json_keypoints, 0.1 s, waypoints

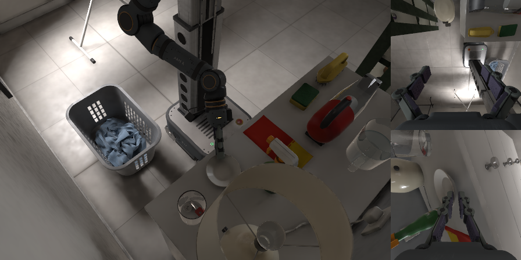R 416 -389 32, 61 -40 -69, -57 38 -73, 11. L 402 338 379, 0 0 -100, 0 -100 0, 106. Camera 670 -729 869, -38 35 -86, 67 74 1
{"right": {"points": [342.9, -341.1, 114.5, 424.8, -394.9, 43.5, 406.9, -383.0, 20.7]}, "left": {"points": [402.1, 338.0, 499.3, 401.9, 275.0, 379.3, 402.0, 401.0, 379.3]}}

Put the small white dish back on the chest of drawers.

{"right": {"points": [343.1, -341.4, 114.2, 428.5, -397.8, 47.6, 403.0, -380.9, 15.4]}, "left": {"points": [402.4, 336.5, 499.5, 402.3, 273.7, 379.5, 402.4, 399.6, 379.6]}}
